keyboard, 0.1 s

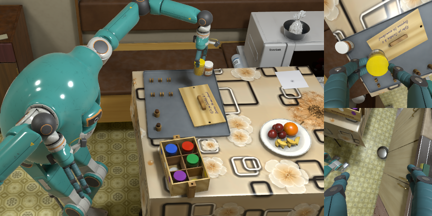R -227 1158 858, 37 92 -14, 36 -28 -89, 126, tips 0 -75 146, 12 74 147, -12 74 147. L 226 1299 1671, 0 100 -3, -34 -3 -94, 42, tips 0 30 145, 12 -29 146, -12 -29 147. Base. Camera 2241, 2 70 72, 100 -3 0

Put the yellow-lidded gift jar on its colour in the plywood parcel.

L> a1 r1 s24 q3 x15
